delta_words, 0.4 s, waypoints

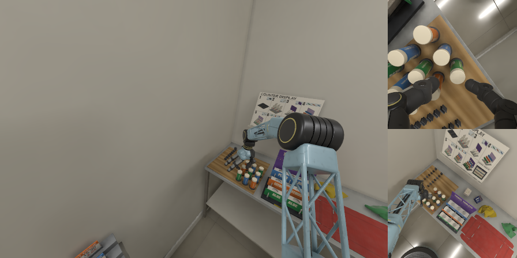R 372 704 736, 0 100 1, -99 1 -12, 43, tips 0 -34 176, 30 124 157, 0 32 178, -30 125 157. Base. Camera 855, 0 46 89, 100 0 0

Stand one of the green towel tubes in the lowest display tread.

R left 17 down 16 away 7 tipnear 1 ccw 2 open 1t500500500i500501499m500500500r500501500 B500500500
